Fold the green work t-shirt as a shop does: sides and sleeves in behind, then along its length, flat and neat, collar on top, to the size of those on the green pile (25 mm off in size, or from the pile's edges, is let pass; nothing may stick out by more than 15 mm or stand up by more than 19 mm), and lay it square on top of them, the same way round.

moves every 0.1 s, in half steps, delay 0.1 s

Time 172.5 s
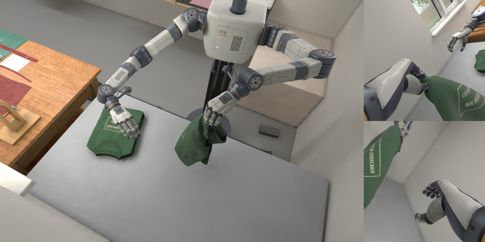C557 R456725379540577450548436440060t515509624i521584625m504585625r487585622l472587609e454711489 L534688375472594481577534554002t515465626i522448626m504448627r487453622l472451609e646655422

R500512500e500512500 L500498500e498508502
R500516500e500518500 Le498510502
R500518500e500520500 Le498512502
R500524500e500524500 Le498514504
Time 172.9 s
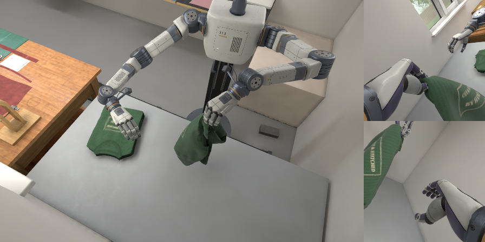C557 R456727379540577450548436440060t515509624i521584625m504585625r487585622l472587609e454715489 L534688375472594481577534554002t515465626i522448626m504448627r487453622l472451609e646657423

R500528500e500528500 L500498502e496516504
R500532500e500532500 Le496520504
R500534500e500536500 Le496522504
R500538502e500540500 L500498500e494524504
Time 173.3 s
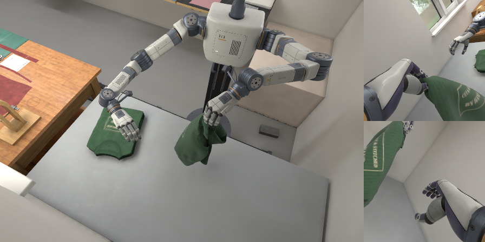C557 R456733379540577450548436440060t515509624i521584625m504585625r487585622l472587609e454721489 L534688375472594481577534554002t515465626i522448626m504448627r487453622l472451609e645661423

R500540500e500542500 Le494526504
R500542500e500542500 Le492526506
R500546500e500544500 Le492528506
R500546500e500544500 Le490528506
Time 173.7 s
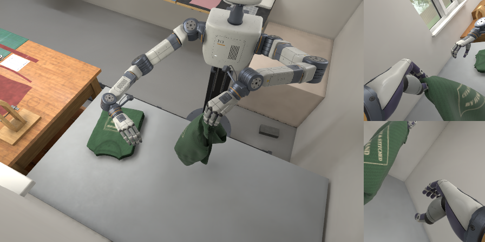C557 R456742379540577450548436440060t515509624i521584625m504585625r487585622l472587609e454730489 L534688375472594481577534554002t515465626i522448626m504448627r487453622l472451609e644666425

R500548500e500546500 Le490530506
R500548500e500548500 Le490530506
R500548500e500548500 Le488530506
R500546500e500546500 Le488530506
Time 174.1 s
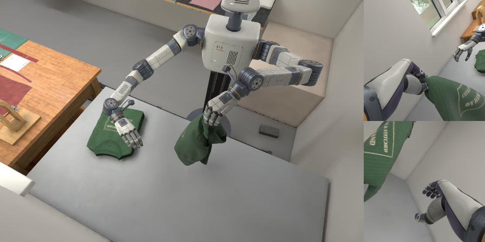C557 R456752379540577450548436440060t515509624i521584625m504585625r487585622l472587609e454739489 L534688375472594481577534554002t515465626i522448626m504448627r487453622l472451609e642673426

R500546502e500546500 Le486530506
R500544502e500544500 Le486528506
R500542500e500542500 Le486526506
R500540500e500540500 Le486526506
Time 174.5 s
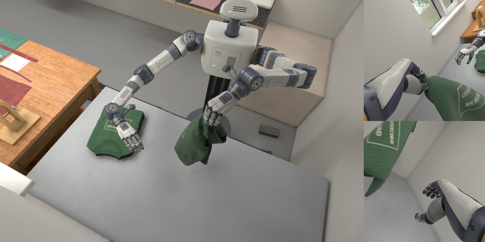C557 R456761379540577450548436440060t515509624i521584625m504585625r487585622l472587609e454749489 L534688375472594481577534554002t515465626i522448626m504448627r487453622l472451609e639678427

R500538500e500540500 Le486526506
R500536500e498540500 L500500500e484526508
R500532500e498534500 Le484522508
R500526500e500530500 Le488518506
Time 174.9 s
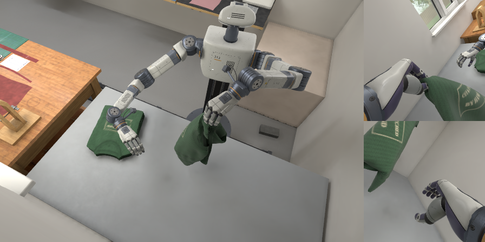C557 R456769379540577450548436440060t515509624i521584625m504585625r487585622l472587609e454756489 L534688375472594481577534554002t515465626i522448626m504448627r487453622l472451609e636684429

R500520500e500524500 Le490514504
R502520502e500520500 Le492514502
R500516500e500514500 Le494510502
R500512500e500510500 L500502500
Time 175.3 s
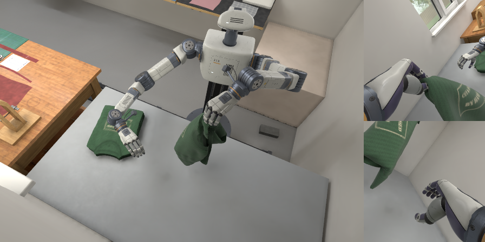C557 R456774379540577450548436440060t515509624i521584625m504585625r487585622l472587609e454761489 L534688375471594481577534554002t515465626i522448626m504448627r487453622l472451609e634686429

R500506500 L500502500
hold
hold
hold
